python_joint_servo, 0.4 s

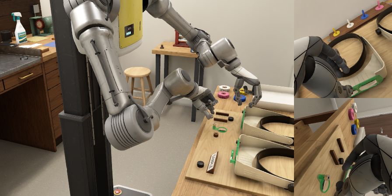R joints 31 32 -84 121 -9 -56 4, 444 49 934, 64 1 -77, -1 100 0, 12, tips 16 31 122, 18 71 124, 7 47 80, -11 43 71. L joints 33 42 -61 123 12 -81 81, 559 116 978, 2 -12 -99, -100 -2 -2, 24, tips 15 -31 134, 25 -71 135, 7 -71 135, -11 -43 72. Torso joints 881. Base. Camera 571 -1009 1466, -33 85 -40, 93 36 0
right.servo_j([0.547, 0.551, -1.463, 2.117, -0.158, -0.970, 0.063])
right.gripper.move(0.012)
right.move_thumb(0.016, 0.031, 0.122)
right.move_index(0.018, 0.071, 0.124)
right.move_middle(0.007, 0.047, 0.080)
right.move_ring(-0.011, 0.043, 0.071)
left.servo_j([0.569, 0.728, -1.068, 2.138, 0.210, -1.406, 1.407])
left.gripper.move(0.024)
left.move_thumb(0.015, -0.031, 0.134)
left.move_index(0.025, -0.071, 0.135)
left.move_middle(0.007, -0.071, 0.135)
left.move_ring(-0.011, -0.043, 0.072)
torso.move(0.881)
base.move(0.000, 0.000, 0.000)

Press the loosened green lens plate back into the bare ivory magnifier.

right.servo_j([0.547, 0.551, -1.463, 2.117, -0.158, -0.969, 0.063])
right.move_index(0.017, 0.071, 0.123)
right.move_ring(-0.011, 0.043, 0.072)
left.servo_j([0.551, 0.708, -1.079, 2.099, 0.186, -1.378, 1.409])
left.move_thumb(0.016, -0.030, 0.134)
